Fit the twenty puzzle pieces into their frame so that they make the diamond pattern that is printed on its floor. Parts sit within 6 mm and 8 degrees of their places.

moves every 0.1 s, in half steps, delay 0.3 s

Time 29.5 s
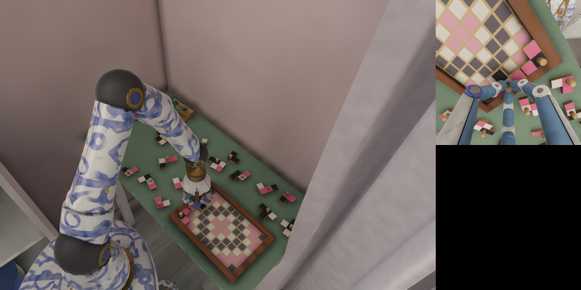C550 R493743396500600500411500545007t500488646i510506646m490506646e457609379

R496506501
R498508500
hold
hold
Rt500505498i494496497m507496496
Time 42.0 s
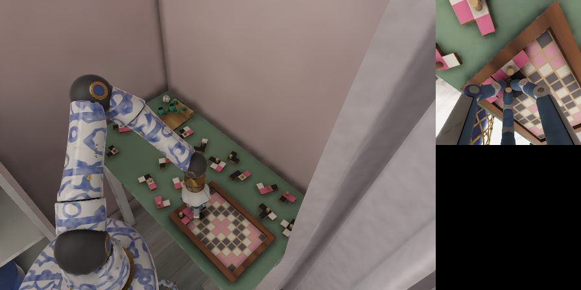C550 R492745388500600500590500456011t500487646i512507646m488506647e434626396

Rt500499500i501501500
hold
Rt500499500i501500500
Rm499500500
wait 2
R500494500
R500488500
R500482500
R500480500500498500500
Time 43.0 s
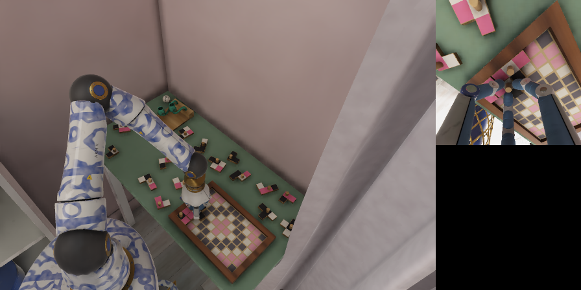C550 R492745388500600500590500456018t500483646i515508646m485508647e434626396

R497486505500496500500
R494492513500494500500e485500499
R486490533502484500500e473498497
R476484554502472498500
R465486580501458496500
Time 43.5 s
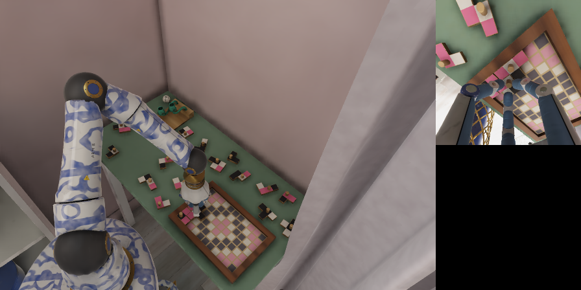C550 R492741389500600500591500458018t500483646i515508646m485508647e432623395

R457494600503448495500
R452500607504446497500e457512500
R450498608503444495500
R450480608501444496500
R452460607501444496500
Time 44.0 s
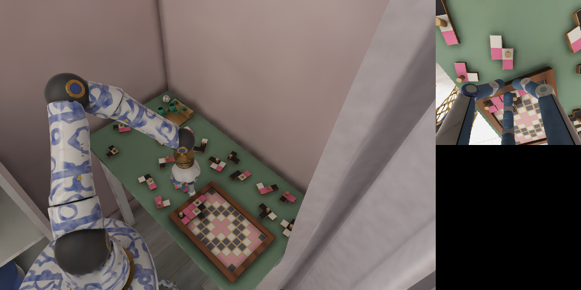C550 R483738409503600502600498491018t500483646i515508646m485508647e423623393

R452448607503444495500e472500491
R452444607503444493500
R452442607501444494500
R452446609501444494500
R452462609501446494500
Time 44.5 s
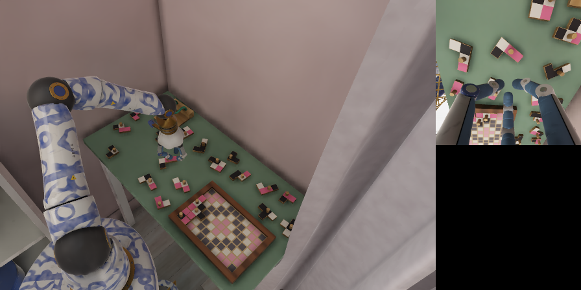C550 R471731435505600505592493538018t500483646i515508646m485508647e413625392

R453478603501448494500e507538523
R458490588501454496500e509542527
R469502569501464496500
R481532547502474498500
R489562527502486500500
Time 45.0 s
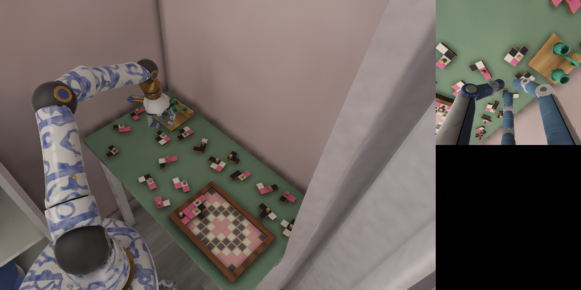C550 R457718467509599508557488581018t500483646i515508646m485508647e412631395

R496562513502494500500
R500544502
R502534498
R500534498
R500534500
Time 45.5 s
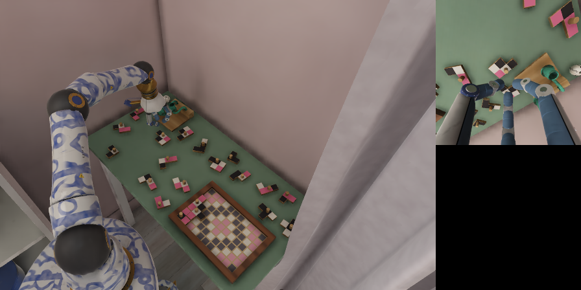C550 R453729477510599509542487590018t500483646i515508646m485508647e414642400

R500534500
R500534500
R500532500
R500520498
R502508498
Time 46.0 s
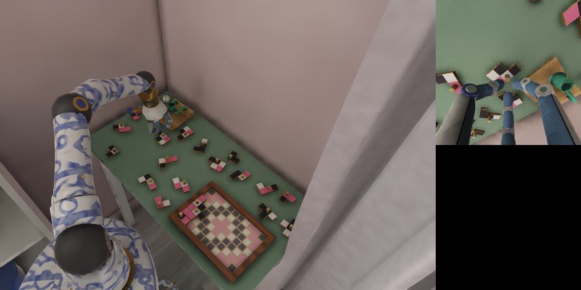C550 R453739476510599510542487590018t500483646i515508646m485508647e415646402

hold
R500500500
hold
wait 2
R507498503
R509498504
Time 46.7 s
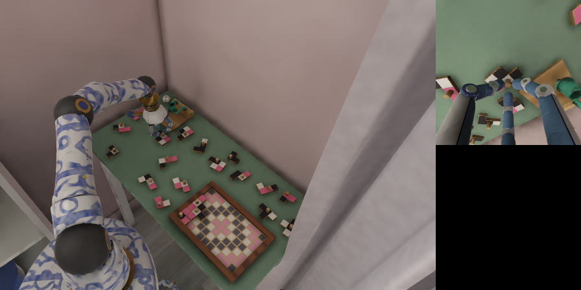C550 R453742476510599510542487590018t500483646i515508646m485508647e415648403

R507504503
R502510500
R500516500
R500520500
R500516500
R500510498t500502501i498499500m503499500e496510503
